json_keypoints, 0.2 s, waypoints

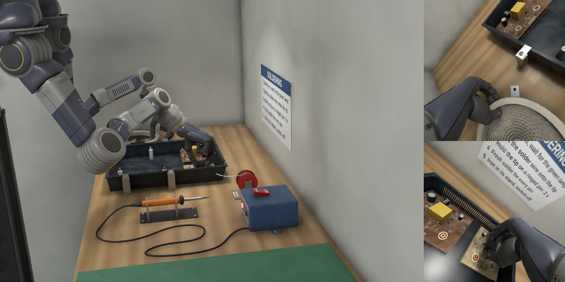R 515 -28 43, 5 -2 -100, 100 0 5, 18, tips 15 29 124, 24 63 125, 6 63 126, -10 42 56, -22 42 51. L 396 341 18, -36 8 -93, -90 21 37, 18, tips 15 -31 125, 23 -63 125, 7 -64 126, -10 -40 66, -21 -39 59. Base. Camera 360 -1518 584, 12 95 -30, 99 -14 -5
{"right": {"points": [509.0, -26.4, 163.1, 495.5, -28.3, 42.4, 533.9, -28.2, 44.2], "thumb": [15.0, 29.3, 124.4], "index": [23.9, 62.7, 125.5], "middle": [6.4, 62.7, 125.7], "ring": [-10.4, 42.5, 55.9], "little": [-22.0, 41.6, 51.0]}, "left": {"points": [439.1, 330.5, 129.5, 378.6, 344.6, 25.1, 412.9, 336.5, 11.0], "thumb": [15.0, -30.7, 124.7], "index": [23.2, -63.4, 125.4], "middle": [6.5, -63.8, 125.7], "ring": [-9.7, -40.3, 65.8], "little": [-21.1, -38.9, 59.4]}, "base": [0.0, 0.0, 0.000]}

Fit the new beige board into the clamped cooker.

{"right": {"points": [507.1, -26.3, 165.5, 490.3, -28.3, 44.6, 535.1, -28.1, 46.7], "thumb": [15.0, 25.3, 124.4], "index": [23.9, 66.7, 125.5], "middle": [6.4, 66.7, 125.7], "ring": [-10.6, 42.7, 55.6], "little": [-21.3, 40.8, 51.6]}, "left": {"points": [438.5, 330.6, 128.5, 385.6, 342.8, 21.1, 403.7, 338.5, 13.6], "thumb": [15.0, -35.7, 124.7], "index": [24.2, -58.4, 125.4], "middle": [6.5, -57.8, 125.7], "ring": [-9.8, -40.2, 65.6], "little": [-20.9, -38.8, 59.5]}}
